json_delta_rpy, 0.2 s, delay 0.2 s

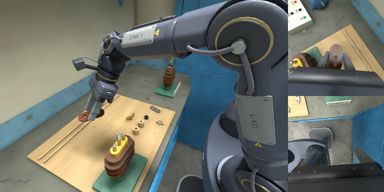R 199 -320 288, 0 0 -100, 0 -100 0, 110. L 559 232 215, 31 40 -87, 80 -60 1, 41. Base. Camera 250 502 534, 34 -76 -56, -91 -42 2

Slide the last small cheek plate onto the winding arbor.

{"left": {"position": {"x": -34.3, "y": 10.3, "z": 12.1}, "rotation": {"roll": -0.3, "pitch": 0.0, "yaw": 8.6}, "grip": 0.28}}
